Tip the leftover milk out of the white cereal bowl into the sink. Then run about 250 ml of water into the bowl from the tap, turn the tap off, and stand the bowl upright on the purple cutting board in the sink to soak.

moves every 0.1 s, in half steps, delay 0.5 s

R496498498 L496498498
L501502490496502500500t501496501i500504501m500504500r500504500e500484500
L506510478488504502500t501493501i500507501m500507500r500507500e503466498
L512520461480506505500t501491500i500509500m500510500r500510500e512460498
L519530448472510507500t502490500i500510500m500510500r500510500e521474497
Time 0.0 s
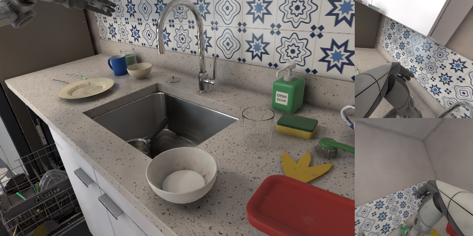C528 R441485375555541573582458462104t509490633i525612635m507613635r489613631e409481263 L438519494586550508512495401104t509510633i525388635m507387635r489387631e340514523

L524536441467512507500t502491500i500510500m500511500r500510500e526484497
L525538435465514506500t502490500i500510500m500511500r500510500e529490495
L527540430464514509500t502490500i500510500m500511500r500511500e540500493
L526544425463512512500t502490500i500510500m500510500r500511500e556530493
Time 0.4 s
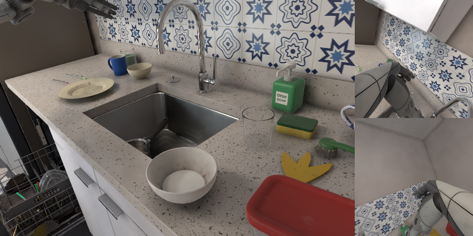C528 R441485375554541573582458462104t509490633i525612635m507613635r489613631e409481263 L439521491586551503510489401094t510504634i525394636m506393635r489392631e340510522

L529546417463510512500t502490500i500510500m500510500r500511500e575564490
L532548411466510513500t502490500i500510500r500506500e585584484
L534550407468510513500i500505500m500505500r500505500e593594470
L532548403472508516500t500498500i500504500m500504500r500504500
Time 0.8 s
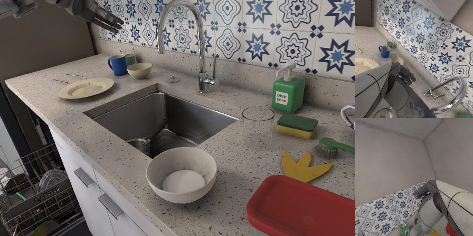C528 R441485375555541573582458462104t509490633i525612635m507613635r489613631e409481263 L445530477583554483504465406068t512492634i525407636m506407635r489406631e346505521

L530546403475506517500t500501500m500501500
L528546404478504517500t500495499i500505499m500502499
L528544404482502517500t500499500i500500499m500501500
L528542404485500518500t500498500i500501500
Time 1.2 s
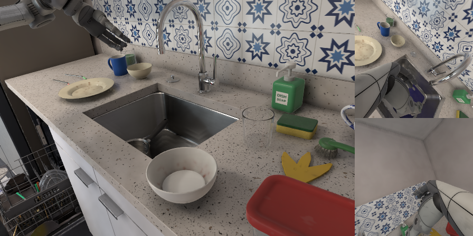C528 R441486375555541573582458462104t509490633i525612635m507613635r489613631e409481263 L452541459576554464503442418043t514479634i525420636m506419635r489418631e360516519

L528542404489500520500t500501500i500498500e582526433
L528542404490500522500e577508433
L525540403491498521500e575498430
L524540401496496521500e574498424
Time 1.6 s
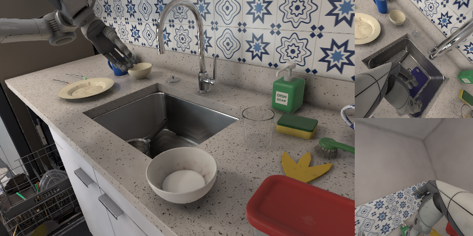C528 R441485374555541573582458462104t509490633i525612635m507613635r489613631e409481263 L459552437567556451509429430036t514476634i525425635m506422635r489421631e381533509

L524538401498496522500e573492415
L526538400499496523500e568498406
L527536402500496525500e564494402
L525536403502496524500e559488397
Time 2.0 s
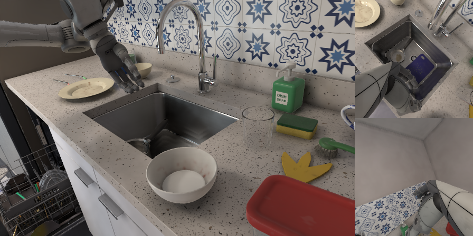C528 R441486375555541573582458462104t509490633i525612635m507613635r489613631e409481264 L465562416558562446521425437037t514476634i525423635m506422635r489421631e399539495

L521530415505496520500
L515522434504496516500
L508512461503498510500
L501504486
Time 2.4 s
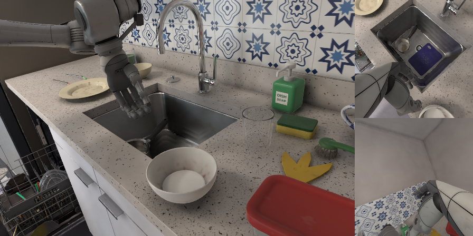C528 R441485374555541573582458462104t509490633i525612635m507613635r489613631e409481264 L471572394548571448536430438038t514476634i525423635m506422635r489421631e415538476

hold
hold
hold
hold
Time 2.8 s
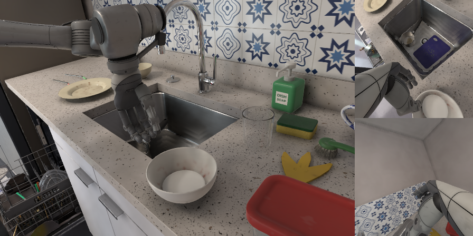C528 R441486374555541573582458462104t509490633i525612635m507613635r489613631e409481264 L476578377538579452548439437038t514476634i525423635m506422635r489421631e425537456

L497498499
hold
L496496500
hold
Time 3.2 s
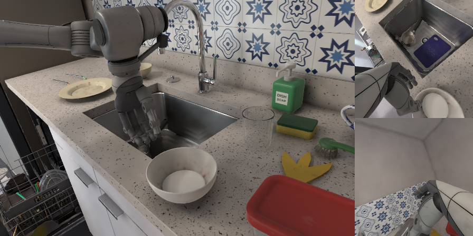C528 R440485374554541573582458462104t509490633i525612635m507613635r489613631e409481264 L476579377537579452548439437038t514476634i525423635m506422635r489421631e426537453

hold
hold
L502516499
L505534497
L509546495
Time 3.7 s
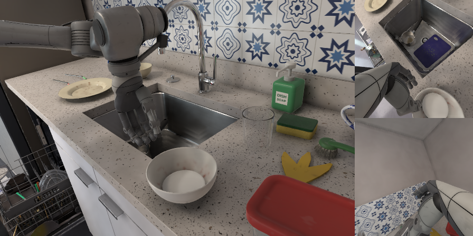C528 R441485374554541573582458462104t509490633i525612635m507613635r489613631e409481264 L476579376537579452548439437038t514476634i525423635m506422635r489421631e426537453

L510550494
L511548491
L510542490
L509532488
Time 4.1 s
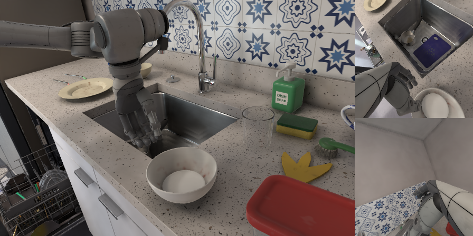C528 R441485374554541573582458462104t509490633i525612635m507613635r489613631e409481264 L476581376537579452548439437038t514476634i525423635m506422635r489421631e426537453

L506522487
L503510494
hold
hold
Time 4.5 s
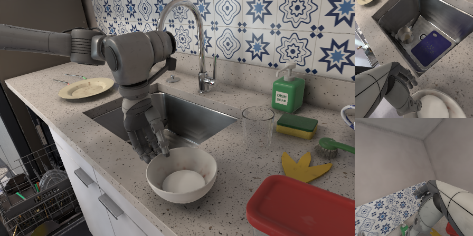C528 R441485374554541573582458462104t509490633i525612635m507613635r489613631e409481264 L479592375537579452548439437038t514476634i525423635m506422635r489421631e425542451

hold
hold
Lt500498500i500502500m500503500r500503500
Lt501496500i500504500m500505500r500505500
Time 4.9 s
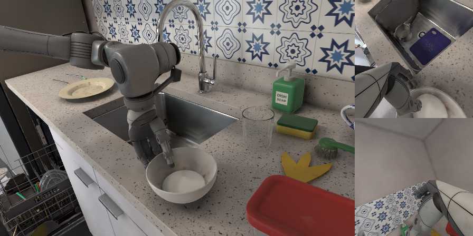C528 R441485374554541573582458462104t509490633i525612635m507613635r489613631e409481264 L481597373537579452548439437038t514476634i525423635m506422635r489421631e425544448

Lm500505500r500505500
Lt500497500i500504500m500505500r500505500
L497498499t500497500i500504500m500505500r500505500
Li500504500m500505500r500505500
Lt500497500i500504500m500505500r500505500
Li500504500m500505500r500505500
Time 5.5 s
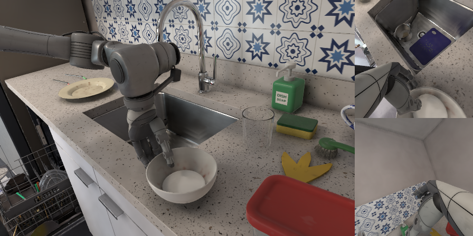C528 R441485374554541573582458462104t509490633i525612635m507613635r489613631e409481264 L481596373537579452548439437032t515474634i525425635m506426635r489425631e425544448

Lt500497500i500504500m500505500r500505500
Lt500497500i500504500m500505500r500505500
Lt501497500i500504500m500505500r500505500
Lt500497500i500504500m500501499r500505500
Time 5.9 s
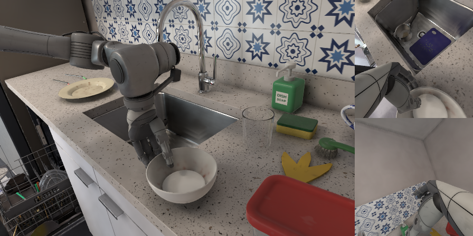C528 R441485374554541573582458462104t509490633i525612635m507613635r489613631e409481264 L481597373538579452548439437023t515471634i525430635m506432635r489432631e425544448

Lt501497500i500504500m500500499r500505500
Lt501496500i500504500r500504500
Li500505500r500501500
Lt501497501i500499500
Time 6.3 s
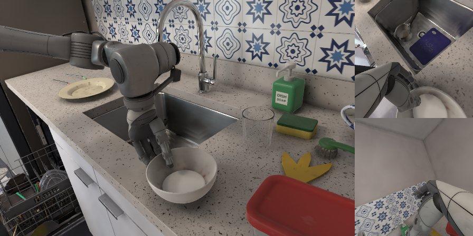C528 R441485374554541573582458462104t509490633i525612635m507613635r489613631e409481264 L481597373537579452548439437014t516467634i525435635m506438636r489438631e425544448

Lt500497500
Lt501496500
Lt501495500
hold
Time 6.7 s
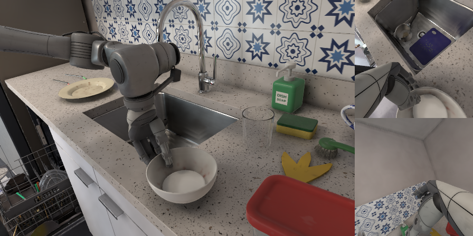C528 R441485374554541573582458462104t509490633i525612635m507613635r489613631e409481264 L481597373537579452548439437008t516463634i525439636m506438635r489443632e425544448

Lt500499500i500501500r500502499
Lt501486495i499508497m500504498r500504498
Lt503472487i497516493m500508496r500505498
Lt505463480i496521490m499512495r500507497
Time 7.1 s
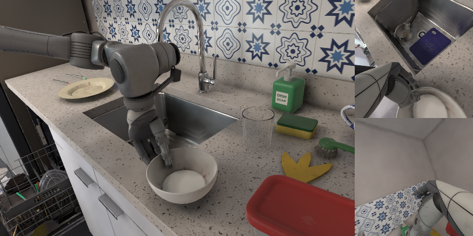C528 R441485374554541573582458462104t509490633i525612635m507613635r489613631e409481264 L481597373538579452548439437005t517459634i525438636m506438635r489442632e425544448

Lt504465480m499511495
Lt504466481
Lt504466481
Lt504465481
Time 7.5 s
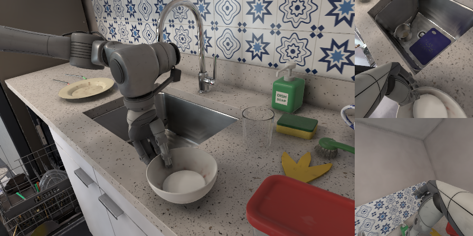C528 R441485374554541573582458462104t509490633i525612635m507613635r489613631e409481264 L481597372537579452548439437001t517456634i525440635m507438635r489443632e425544447

Lt504465481m500511495
Lt504465481
Lt504465481i491519491
L496492500497498499500t505465481
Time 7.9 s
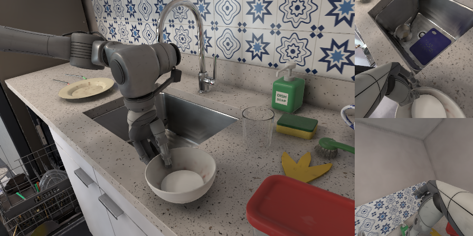C528 R441485374554541573582458462104t509490633i525612635m507613635r489613631e409481264 L481597373537579452548439437000t518455633i530442634m506439634r489443631e425544447

Lt505466481i493521490
Lt504466481
Lt504466481i498523489r500502499
Lt504466481
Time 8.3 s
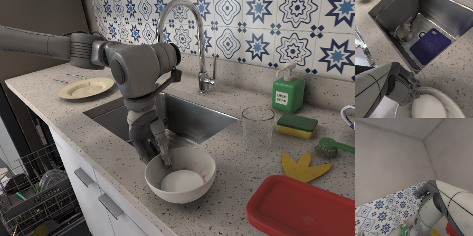C528 R441485374554541573582458462104t509490633i525612635m507613635r489613631e409481264 L481597373537580452548439437000t518455633i530442634m507439635r489443631e425544447

L497492502t504466481r500501500
L497476502t504466481r500502499
L494458506499498498500t504467481
L479444524499490498500t504467481r500501499
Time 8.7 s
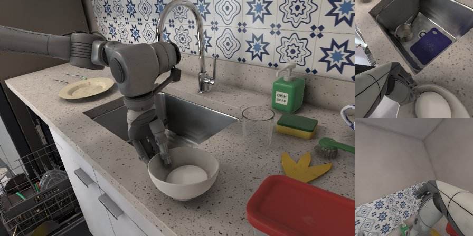C528 R441485374554541573582458462104t509490633i525612635m507613635r489613631e409481264 L481596372537579452549439438000t518454633i522439635m507440634r489446630e425544447

L464438546499480498500t504467482r500502499
L451446567499472498500t503467482
L442460579497466499500t503467482e475480581
L437468584498464501500t503467482e470478584
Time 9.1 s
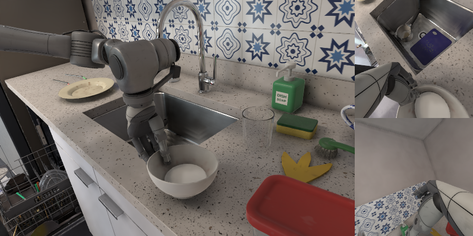C528 R441486374554541573582458462104t509490633i525612635m507613635r489613631e409481264 L481593373537579452549439438000t518454633i524440635m507440634r488446631e425543448

L441468582498464501500t503467482e468468581
L446476572498464504500t503467482e467472572
L452482562496462505500t503467482
L461488550492462507500t503467482
